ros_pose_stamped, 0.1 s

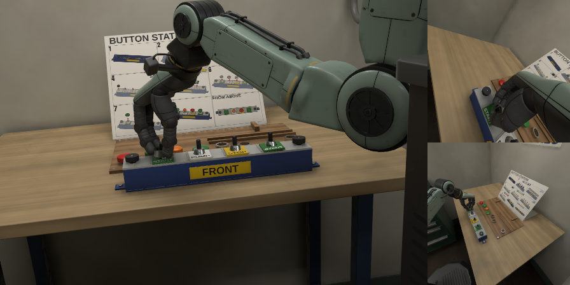R 494 281 68, 0 0 -100, 85 52 0, 22, tips 20 34 148, 30 73 149, 8 77 149, -14 52 67. Base. Camera -371 326 331, 94 -16 -29, -19 -98 -7
pose: {position: {x: 0.4936, y: 0.2806, z: 0.0679}, orientation: {x: -0.491, y: -0.871, z: 0.000, w: 0.001}}
gripper: {position: 0.0224}
thumb: {thumb_x: 0.0203, thumb_y: 0.0336, thumb_z: 0.1484}
index: {index_x: 0.0303, index_y: 0.0733, index_z: 0.1493}
middle: {middle_x: 0.0083, middle_y: 0.0768, middle_z: 0.1493}
ring: {ring_x: -0.0142, ring_y: 0.0519, ring_z: 0.0674}
base: {forward: 0.0000, left: 0.0000, turn_left: 0.000}

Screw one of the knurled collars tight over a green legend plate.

pose: {position: {x: 0.4938, y: 0.2803, z: 0.0655}, orientation: {x: -0.554, y: -0.833, z: 0.001, w: -0.001}}
gripper: {position: 0.0083}
thumb: {thumb_x: 0.0207, thumb_y: 0.0371, thumb_z: 0.1479}
index: {index_x: 0.0302, index_y: 0.0723, index_z: 0.1493}
middle: {middle_x: 0.0083, middle_y: 0.0749, middle_z: 0.1488}
ring: {ring_x: -0.0138, ring_y: 0.0513, ring_z: 0.0675}
base: {forward: -0.0001, left: 0.0000, turn_left: 0.000}
